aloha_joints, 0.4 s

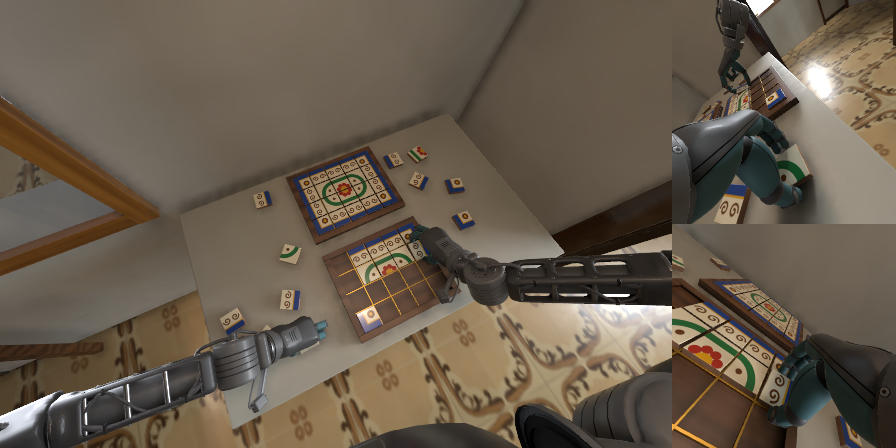R joints 67 87 -124 134 -20 -47 100, 348 -314 35, 19 -3 -98, 98 10 19, 46, tips 15 16 125, 23 77 125, 6 77 125, -10 42 58. L joints 56 53 -109 132 33 -36 12, 232 55 16, 1 -1 -100, -12 99 -1, 58, tips 15 -10 125, 24 -83 126, 6 -83 126, -10 -40 66. Torso joints 372. Base. Head -19 67. Camera 215 -19 732, 37 -13 -92, -33 -95 0
[0.974, 0.931, -1.907, 2.307, 0.579, -0.626, 0.209, 0.61, 0.015, -0.010, 0.125, 0.024, -0.083, 0.126, 0.006, -0.083, 0.126, -0.010, -0.040, 0.066, 1.171, 1.513, -2.166, 2.344, -0.357, -0.822, 1.743, 0.48, 0.015, 0.016, 0.125, 0.023, 0.077, 0.125, 0.006, 0.077, 0.125, -0.010, 0.042, 0.058, 0.372, 0.000, 0.000, 0.000, -0.333, 1.169]

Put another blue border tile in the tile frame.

[0.974, 0.932, -1.908, 2.307, 0.579, -0.626, 0.209, 0.61, 0.015, -0.010, 0.125, 0.024, -0.084, 0.126, 0.007, -0.084, 0.126, -0.010, -0.040, 0.066, 1.167, 1.537, -2.162, 2.328, -0.381, -0.755, 1.791, 0.32, 0.015, 0.024, 0.124, 0.024, 0.073, 0.125, 0.006, 0.073, 0.124, -0.010, 0.042, 0.058, 0.372, 0.000, 0.000, 0.000, -0.332, 1.169]
